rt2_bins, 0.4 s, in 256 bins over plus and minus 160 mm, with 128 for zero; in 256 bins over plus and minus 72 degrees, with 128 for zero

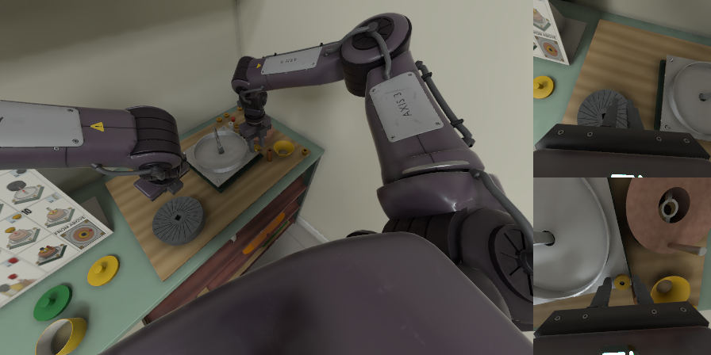R 597 -213 937, 0 0 -100, 27 -96 0, 38. L 487 106 1016, 44 25 -86, 50 -87 0, 15. Base. Head -25 54. Camera 122 -32 1440, 52 -25 -82, -43 -90 0

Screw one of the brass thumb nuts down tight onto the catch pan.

0 128 129 128 128 128 211 167 128 128 128 128 128 128 221 128 128 128 128 128
